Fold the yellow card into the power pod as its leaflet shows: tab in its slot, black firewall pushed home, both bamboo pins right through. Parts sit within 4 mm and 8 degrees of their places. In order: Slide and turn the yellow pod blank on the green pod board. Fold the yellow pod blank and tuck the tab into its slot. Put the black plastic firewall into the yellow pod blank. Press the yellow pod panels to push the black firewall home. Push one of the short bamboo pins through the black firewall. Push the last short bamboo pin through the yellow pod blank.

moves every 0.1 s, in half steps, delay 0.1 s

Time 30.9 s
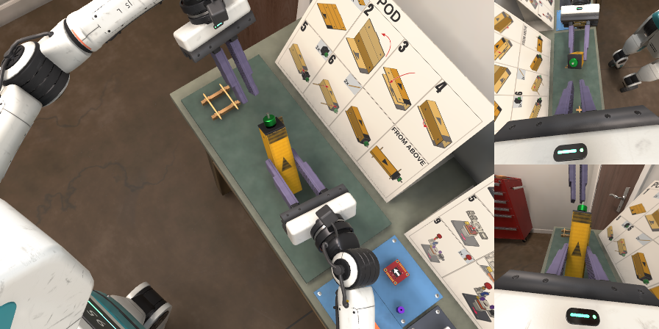C571 R515713322461540583591501542040e543701193 L498695349535585461422504438015e411660339

R499514509472518491500 L460576569515506503500
R502516508472520491500 L460576569516504501500
R503516507472522491500 L460576569516504501500
R503516507473522494500 L460576569515504503500
R504516505474520495500 L463570564515504503500
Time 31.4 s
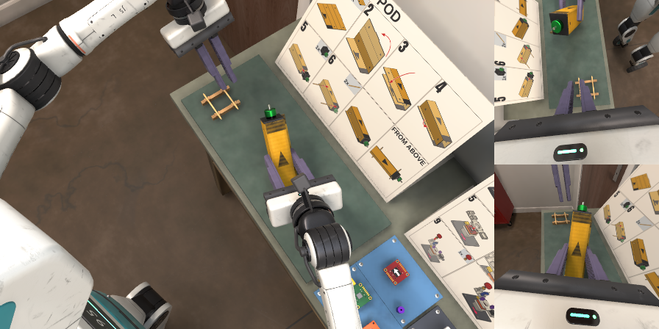C571 R515717324481564575597502523040e543698206 L486716368532590471418511443015e408665339

R505518503473520497500 L478542538
R503518502472522496500 L492514512504500501500
R504518501473522497500
R504518501472522499500 L500498500
R506518499474522500500
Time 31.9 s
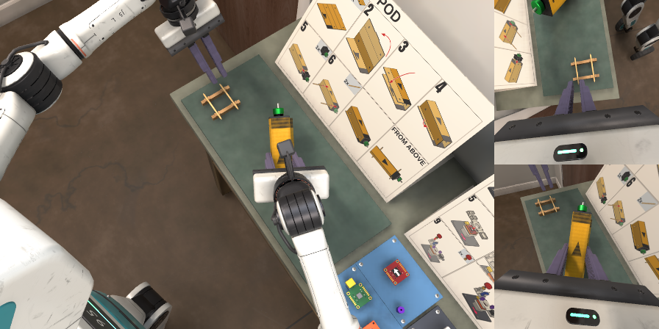C571 R517722325497581558600502502040e539693220 L482724375531592476417514445015e407666339

R504518498474522500500
R503520495473522501500
R503520495473522504500
R503520495473522504500
R503518495476520504500
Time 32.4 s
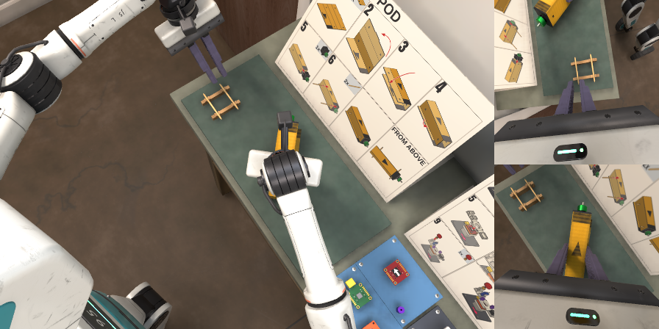C571 R518728324505594534598502480040e533688233 L482724375531592476418514445015e407666339

R502508497486512500500
R501502498496504499500
hold
hold
R500504500 L502524501
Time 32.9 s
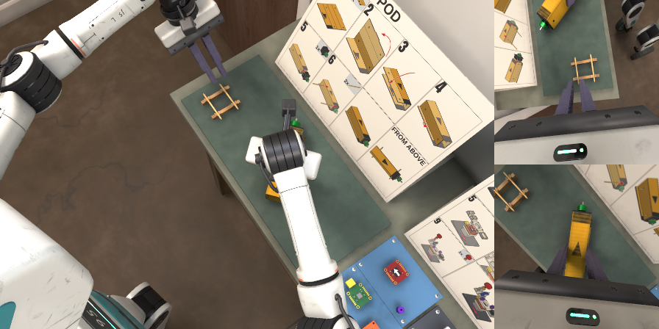C571 R518729323506597525596501472040e531686236 L482723375531592476418514445015e407666339

R500508500 L502546501
R500510500 L501544498
R500508500 L501530498
L500514500
hold
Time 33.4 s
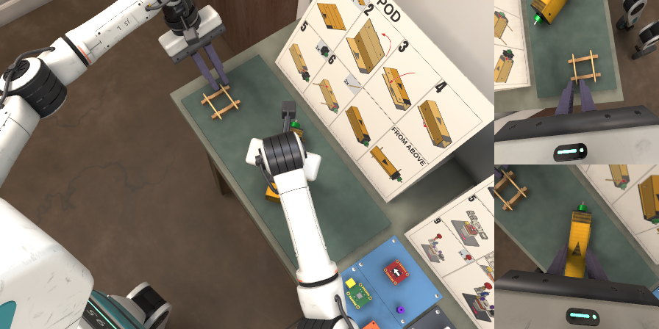C571 R518731323506596526596501472040e531687236 L483732375531592476418514445015e409669337

hold
R500502500500500500514 L500500500500500500485
hold
hold
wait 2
L500500500
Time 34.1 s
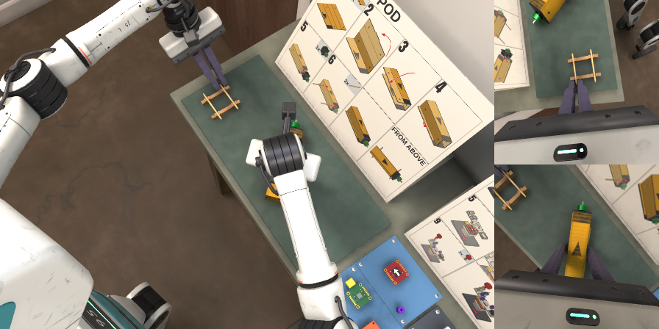C571 R518732323506596526596501472054e531687236 L483732375531592476418514445002e409669337

R500494500 L500496500500498500500
R500472500 L504474493500490500500
R500450500499500502500 L508456484500482500500
R506450499501500506500e518470505 L512468467500474500500
R516466498502500511500e525478490 L517492452498468499500
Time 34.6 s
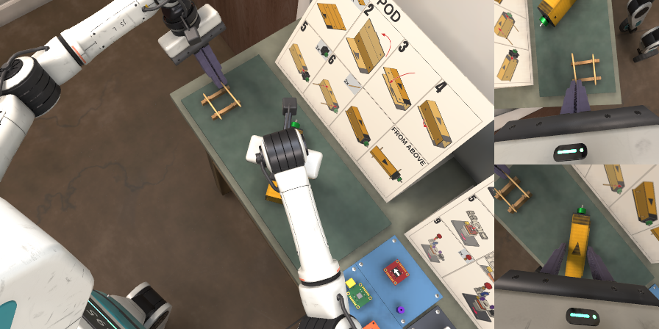C571 R518724323505597526596502473054e533683237 L484726372534592480423514437002e402669338

R528488497506500520500 L519504445498466499500
R535504494508500529500 L520504444498464499500
R536512492508500529500 L520502444498464499500
R531514496506500523500 L519502445498464499500
R517516499504500512500 L518504450500466500500
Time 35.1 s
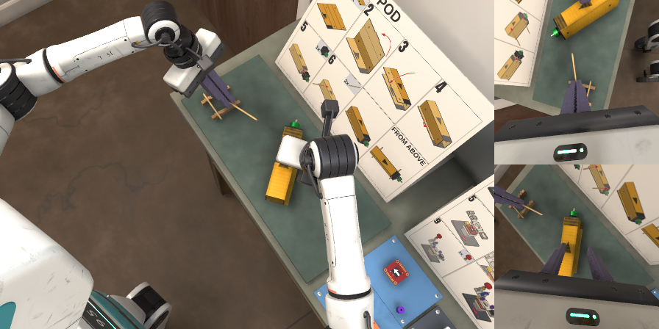C571 R526723322485594531593524473054e539684229 L489727357539592492449514415002e392673338

R504516501 L519508453500468500500
R501512498 L523516465498472499500
L525522480498478499500
L514518493497488501500
L503506499500496500500
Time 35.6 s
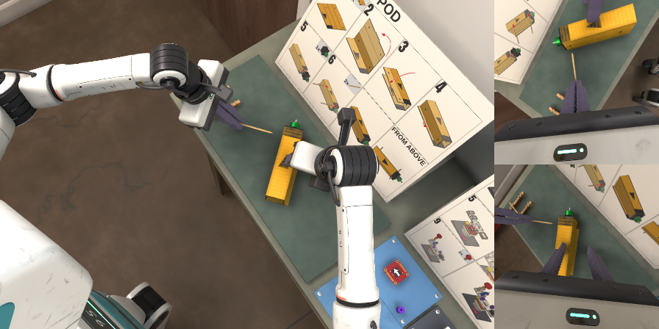C571 R528725322481593533592528474054e539685228 L495730348540592502472514405002e394676336

hold
L500500500
L503500499
L510500499
L517500497
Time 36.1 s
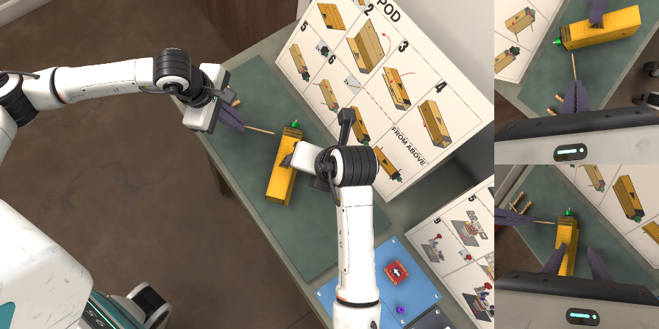C571 R528725322481593533592528474054e539685228 L495731348540592502473514405002e395677336

L520502494499498502500
L520500494
L519500496
L520500494
L523500494
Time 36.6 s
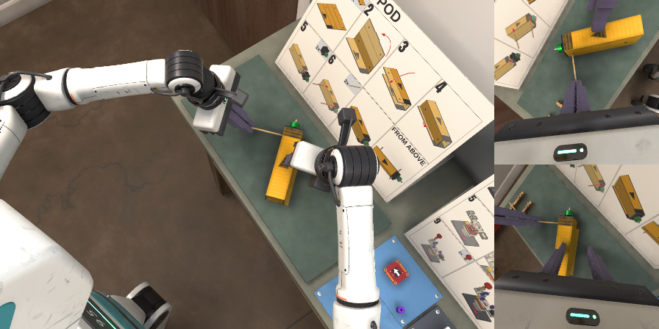C571 R528725322481593533592528474054e539685228 L501731346539592502474513404002e401677336

L526500493503500499500
L529500492
L528500494500500500500
L526500493
L527500491
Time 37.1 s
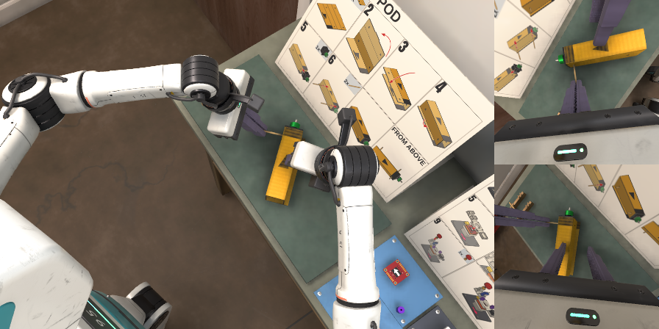C571 R528725322481593533592528474054e539685228 L508731344539592502473514405002e408677335

L529500492
L528500494
L517500497
hold
hold
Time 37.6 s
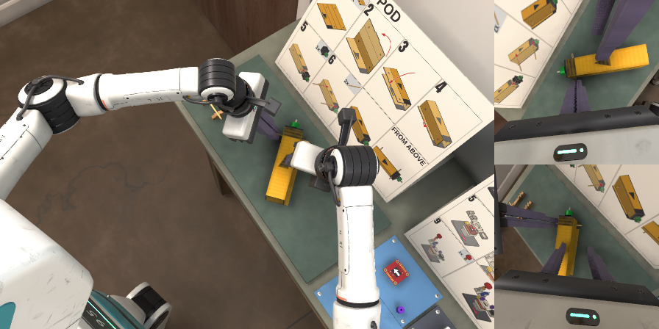C571 R528725322481593533592528474054e539685228 L514731343539592503473514405002e413677334

L500500500500500500513
hold
hold
hold
L494498501500502500500
L468488513497508501500
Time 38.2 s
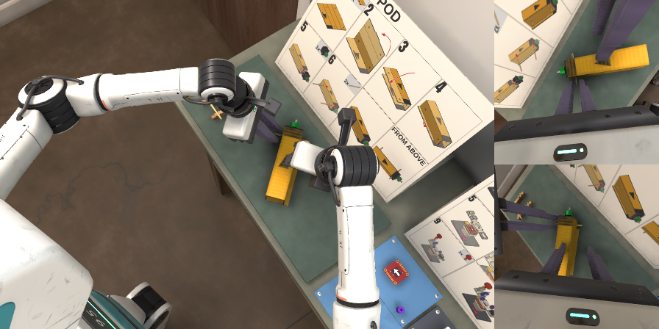C571 R528725322481593533592528474054e539685228 L514731342539592503473514405015e412677334

L440478526496516502500
L435480534496526502500
L440488537495532504500
L442492541494532506500
L442494541494532506500
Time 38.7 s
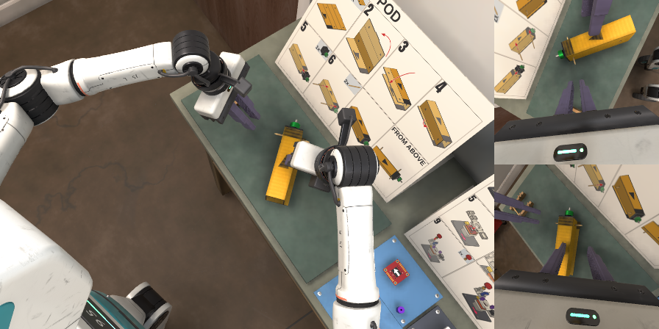C571 R528725322481593533592528474054e539685228 L499727351536593491453510412015e401673337

L443494539493534503500
L440494540495534504500
L440494540495532504500
L440492540495532504500
L439492542494534506500
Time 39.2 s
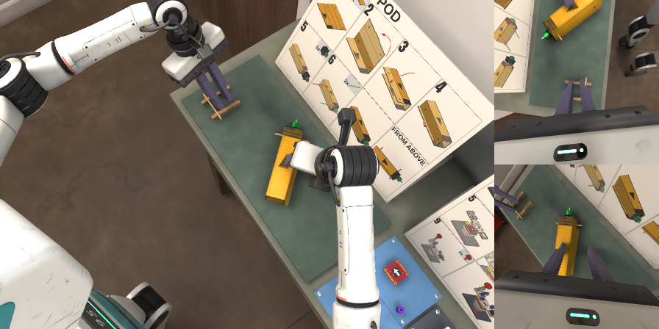C571 R528725322481593533592528474054e539685228 L482725362529593476428504431015e400669339

L446494539496532507500
L469498523498518503500
L488500507
L499500502502502501500
hold
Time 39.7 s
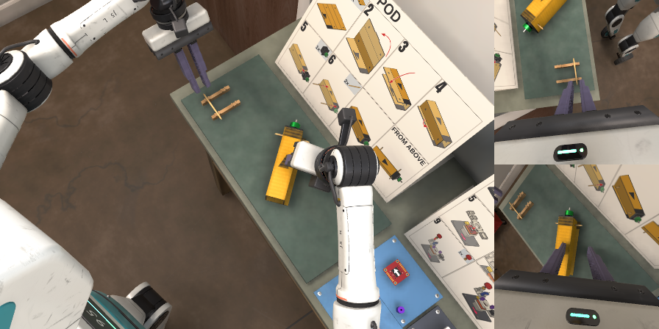C571 R528725322481593533592528474054e539685228 L473723368521593468417500445015e403665339

hold
L500524500500498500500
L500546500
L500544500
L500530500
